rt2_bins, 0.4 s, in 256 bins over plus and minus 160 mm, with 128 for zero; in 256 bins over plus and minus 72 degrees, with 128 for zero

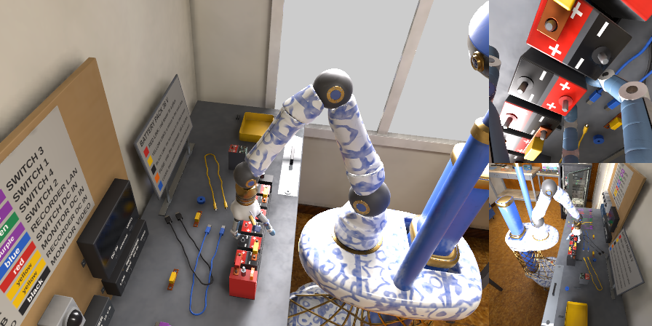R 410 19 94, 1 -3 -100, 100 0 1, 83, tips 0 -91 143, 26 14 149, -25 15 147. Base. Camera 304 771 1075, 11 -73 -67, -99 -16 2

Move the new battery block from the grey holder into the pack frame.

0 138 124 173 128 128 128 113 128 128 128 127 131 125 129 128 127 128 128 128
